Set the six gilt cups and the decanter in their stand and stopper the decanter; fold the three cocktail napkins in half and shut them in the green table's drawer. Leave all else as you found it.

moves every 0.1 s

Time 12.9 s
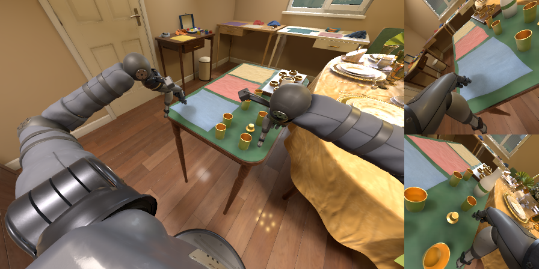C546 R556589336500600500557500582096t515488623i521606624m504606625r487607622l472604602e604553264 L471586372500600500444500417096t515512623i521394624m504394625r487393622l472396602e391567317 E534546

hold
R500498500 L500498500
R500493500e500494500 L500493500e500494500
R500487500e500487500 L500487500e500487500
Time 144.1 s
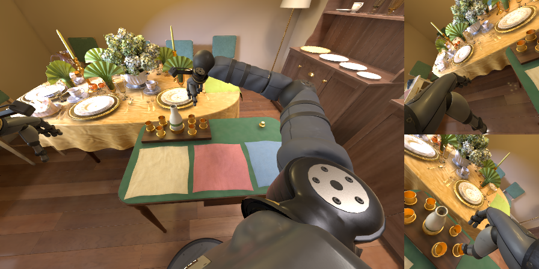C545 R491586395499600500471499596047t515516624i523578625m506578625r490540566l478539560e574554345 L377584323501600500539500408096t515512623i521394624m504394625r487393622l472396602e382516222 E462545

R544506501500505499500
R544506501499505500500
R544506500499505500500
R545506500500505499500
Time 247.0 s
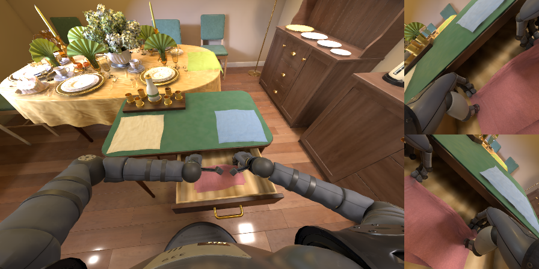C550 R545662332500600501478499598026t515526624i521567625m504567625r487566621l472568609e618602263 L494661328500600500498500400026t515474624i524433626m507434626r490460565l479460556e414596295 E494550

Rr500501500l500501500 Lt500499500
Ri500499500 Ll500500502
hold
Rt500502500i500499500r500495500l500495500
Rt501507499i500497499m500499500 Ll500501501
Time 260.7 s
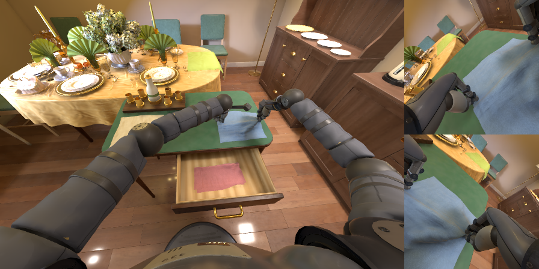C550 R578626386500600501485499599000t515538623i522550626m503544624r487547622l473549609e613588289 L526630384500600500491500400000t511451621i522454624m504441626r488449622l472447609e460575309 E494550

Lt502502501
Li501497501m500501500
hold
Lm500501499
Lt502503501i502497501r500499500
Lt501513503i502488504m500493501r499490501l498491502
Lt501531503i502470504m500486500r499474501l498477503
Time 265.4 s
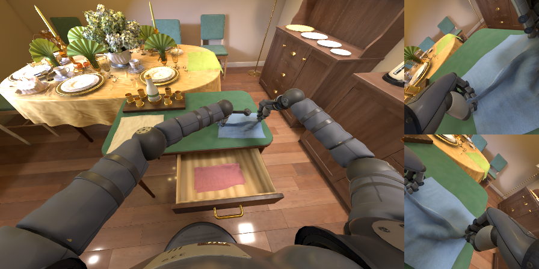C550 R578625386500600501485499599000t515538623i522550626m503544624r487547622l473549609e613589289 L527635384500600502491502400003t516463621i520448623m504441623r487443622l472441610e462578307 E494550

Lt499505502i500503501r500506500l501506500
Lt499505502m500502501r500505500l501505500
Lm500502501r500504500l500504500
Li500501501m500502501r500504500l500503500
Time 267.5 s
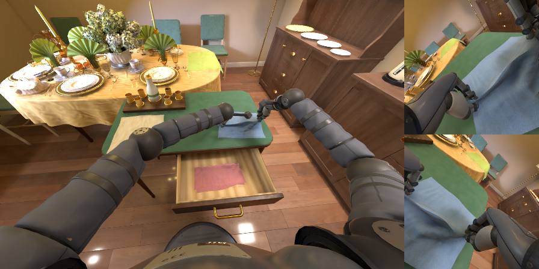C550 R578625386500600501485499599000t515538623i522550626m503544624r487547622l473549609e613589289 L527635383500600509491509401003t515468624i521452625m504447626r487453622l472450610e459579308 E494550

Lt500516501i501473502m500480500r499475502l499474501
Lt500518501i500472500m500477500r499472500l501473499
Lt500519501r501481499
Lt500518500m500492499r501491498l502491498
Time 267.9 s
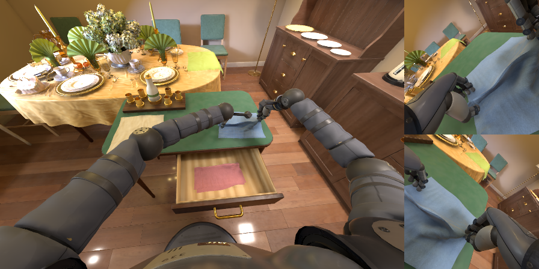C550 R578626386500600501485499599000t515538623i522550626m503544624r487547622l473549609e613589289 L527634384500600509491509401038t515476624i521424626m504423626r486424623l472422610e459579308 E494550

Lt500518500r501497499
Lt500517500
Lt500515500l500499500
Lt500514500
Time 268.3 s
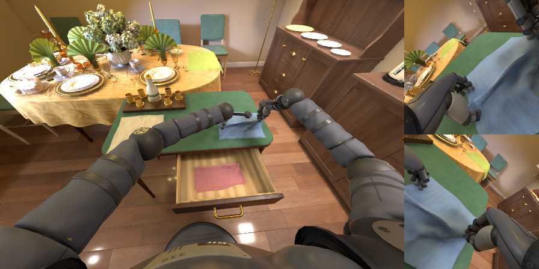C550 R578626386500600501485499599000t515538623i522550626m503544624r487547622l473549609e613589289 L527634384500600509491509401049t515485623i521421626m504421625r487421622l472419609e460579308 E494550

hold
Lt500511501
Lt500510501
Lt500509501
hold
Lt500508500
Lt500507500
hold
L499503499t501506501
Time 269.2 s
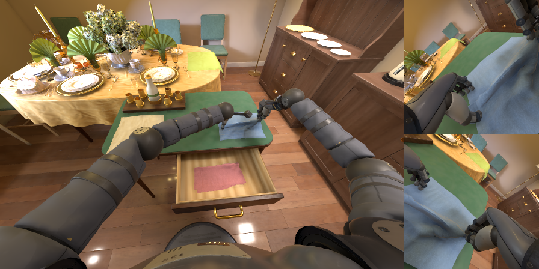C550 R578626386500600501485499599000t515538623i522550626m503544624r487547622l473549609e613589289 L527634384500600509491509401052t515488624i521421626m504421625r487421622l472418609e460578308 E494550

L499502499498500500500
L500501499t500505500
L500500499498500500500
L500499500497500500500t500503500
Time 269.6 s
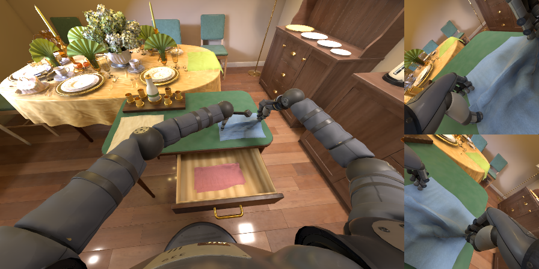C550 R578626386500600500485499599000t515538623i522550626m503544624r487547622l473549609e613589288 L527634383500600505491505401055t515491625i521421626m504421625r487421622l472418609e460578308 E494550

L500497501t500499500
L500496501498500500500t500495500
L500497500497500499500t500494499
L500497500497500499500
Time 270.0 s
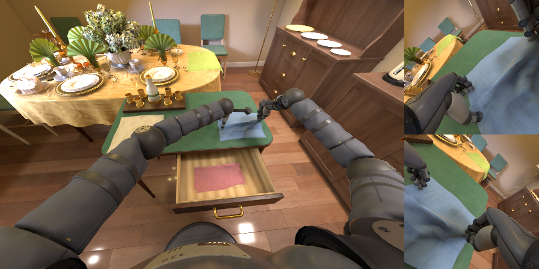C550 R578625386500600501485499599000t515538623i522550626m503544624r487547622l473549609e613588289 L527633383500600501491501400052t515488625i521421626m504421625r487421622l472418609e461577308 E494550

L499497501498500500500
hold
hold
hold
Lt500495500i500506499m500505500r500506500l500506500
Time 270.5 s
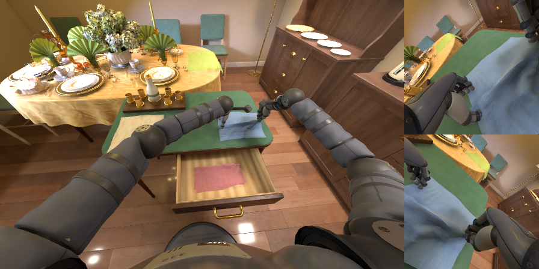C550 R578626386500600501485499599000t515538623i522550626m503544624r487547622l473549609e613588289 L527632384500600500491500400050t515486624i521421626m504421625r487421622l472418609e462576308 E494550

hold
Li500505500l500505500
Lt500497500m500503500l500502500
Lm500501500
Lt500488499i499506499m500503500
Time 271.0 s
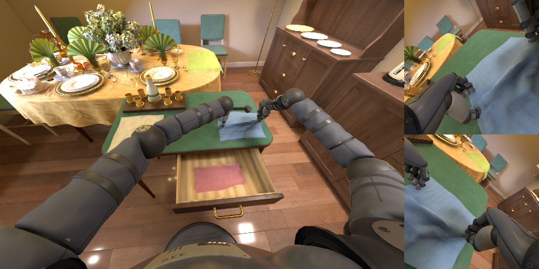C550 R578626386500600500485499599000t515538623i522550626m503544624r487547622l473549609e613588289 L527632384500600500491500400039t516481624i521427625m504427625r487427622l472424609e462576308 E494550

Lt500498500i500502500m500501500
Lt500491499i500505499m500503500
Lt499504501i500497501m500500501
Li500497500m500499500
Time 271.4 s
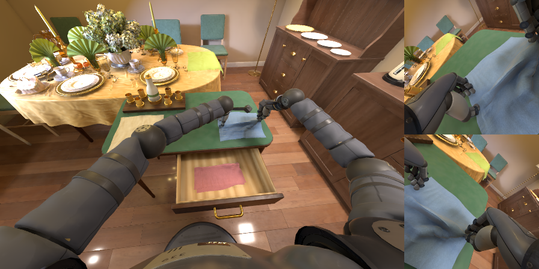C550 R578626386500600500485499599000t515538623i522550626m503544624r487547622l473549609e613588289 L527632384500600500491500400028t515473624i521431625m504429625r487427622l472425609e462576308 E494550

hold
hold
hold
L500502500
L500504500
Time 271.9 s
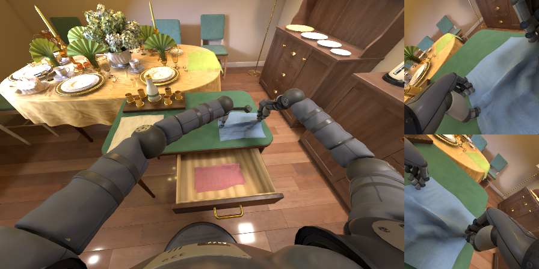C550 R578626386500600500485499599000t515538623i522550626m503544624r487547622l473549609e613588289 L527633384500600500491500400036t515478625i521428625m504427625r487427622l472425609e462576308 E494550

L500505499
L500505500
L500505500
L501505500
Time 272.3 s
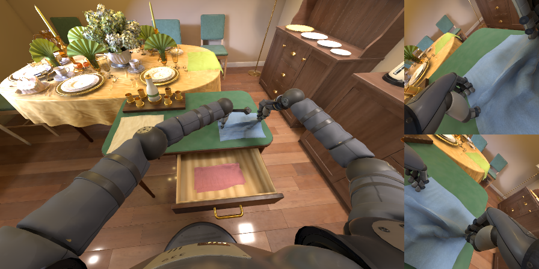C550 R578626386500600501485499599000t515538623i522550626m503544624r487547622l473549609e613589289 L527635384500600500491500400036t514478625i521428625m504427625r487427622l472425609e463577307 E494550

Lt501501500
hold
Lm500500501
hold
Lt502501500i500499501
hold
Lt502496500i500503500m500504500r500505500l500505500
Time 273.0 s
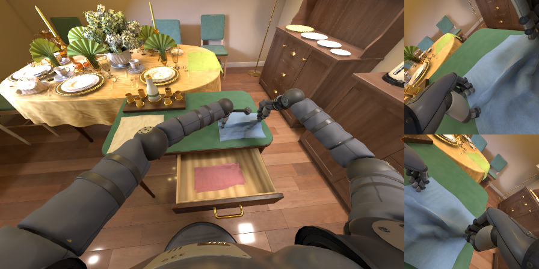C550 R578625386500600501485499599000t515538623i522550626m503544624r487547622l473549609e614589289 L528635384500600500491500400036t515479624i521428626m504428625r487427622l472425609e463577307 E494550

Lt500495500i500505500m500505500r500506500
Li500506500m500505500r500506500l500505500
Lt500495500i500506500m500505500r500506500l500505500
Lt500495500i500507500m500506500r500506500l500505500
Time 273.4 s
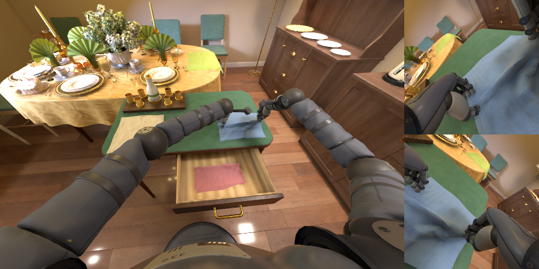C550 R578626386500600501485499599000t515538623i522550626m503544624r487547622l473549609e613589289 L528635384500600501491501400027t515474625i521432626m504432626r487435622l472432609e463577307 E494550

Lt500495500i500507500m500506500r500506500l500505500
Lt500495500i500503499m500506500r500506499l501505500
Lt500495500m500506500r500506499l501505500
Lt500495500m500506500r500506500l500505500
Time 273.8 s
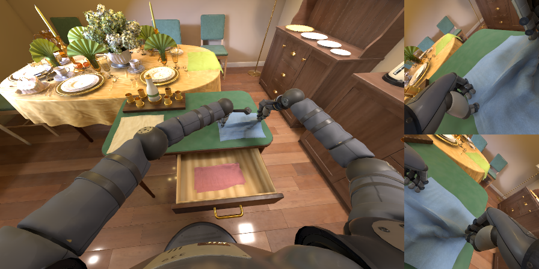C550 R578626386500600501485499599000t515538623i522550626m503544624r487547622l473549609e613589289 L528635384500600501491501400018t515469625i521433626m504439626r487443621l473438609e463577307 E494550

Lt500495500m500506500r500505500l500505500
Lt500494500m500502499r500505500l500505500
L499505498t500494500r500505500l500505500
Lt500494500r500505500l500505500
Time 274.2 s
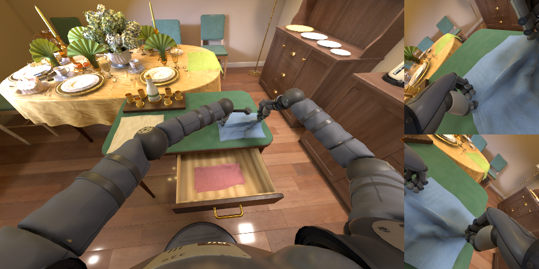C550 R578625386500600501485499599000t515538623i522550626m503544624r487547622l473549609e613589289 L528635384500600500490500400010t515463625i521435625m504441625r487449622l472445609e463577308 E494550

Lt500494500r500505500l500505500
Lt500493499l500505500
Lt500495499r500495500l500501500
Lt501487495i500506499m501503499r500491500l500493500
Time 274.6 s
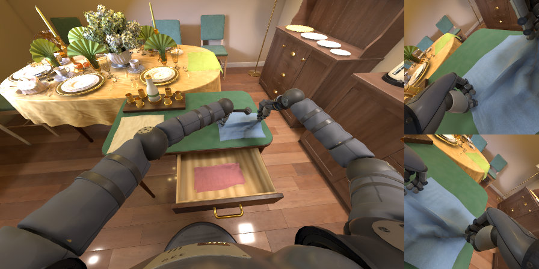C550 R578625386500600501485499599000t515538623i522550626m503544624r487547622l473549609e613589289 L528635384500600500490500400008t514461625i521435625m504441625r487450622l472449609e463577308 E494550

Lt501497499i500503500m500503500r500501500l500497500
Li500504500m500504500l500504500
Li500503501m500504501l501506500
Lt500501500i500504500m500504500l501505500
